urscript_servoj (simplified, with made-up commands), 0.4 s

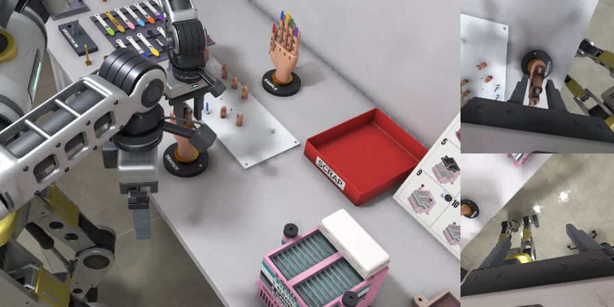R joints -6 122 37 121 -48 94 -135, 296 -274 1157, 0 0 -100, 0 -100 0, 110. L joints 108 36 -112 116 -81 74 13, 380 116 949, 0 0 -100, -89 -45 0, 35. Torso joints 409. Base. Camera 334 -767 1758, 11 68 -72, 99 -10 6
right: servoj([-0.1072, 2.1371, 0.6372, 2.1125, -0.8335, 1.6490, -2.3494])
right: rq_move(0)
left: servoj([1.8930, 0.6196, -1.9570, 2.0176, -1.4162, 1.2850, 0.2262])
left: rq_move(174)
set_torso([0.409])
set_base([0.000, 0.000, 0.0000])

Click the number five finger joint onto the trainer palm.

right: servoj([-0.1081, 2.1385, 0.6377, 2.1120, -0.8331, 1.6483, -2.3494])
left: servoj([1.9902, 0.6548, -1.8862, 1.9681, -1.2795, 1.3963, 0.3205])
